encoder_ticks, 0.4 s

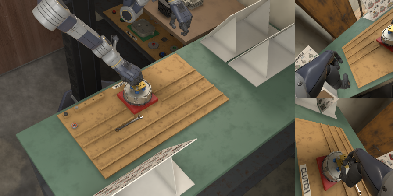R joints 20 103 -144 109 5 -26 117, 429 -49 109, 3 3 -100, 76 65 4, 0, tips 18 35 106, 19 55 108, 7 45 63, -10 41 56, -22 42 51. L joints -4 3 25 136 12 -103 -15, 362 259 202, 0 0 -100, -100 0 0, 24, tips 16 -20 106, 16 -74 108, 6 -44 74, -10 -40 66, -22 -39 59. Torso joints 632. Base. Camera 1306 -699 1303, -49 42 -76, 61 79 3
2270,3221,414,3286,2109,1748,3376,0,18,35,106,19,55,108,7,45,63,-10,41,56,-22,42,51,2005,2080,2334,3594,2185,877,1878,24,16,-20,106,16,-74,108,6,-44,74,-10,-40,66,-22,-39,59,632,0,0,2048

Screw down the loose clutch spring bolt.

2257,3081,562,3313,2364,1347,3372,0,19,41,102,21,46,103,7,44,63,-10,43,56,-22,42,51,2005,2077,2335,3593,2186,880,1878,24,16,-20,106,16,-74,108,6,-44,74,-10,-41,66,-21,-39,60,633,0,0,2048
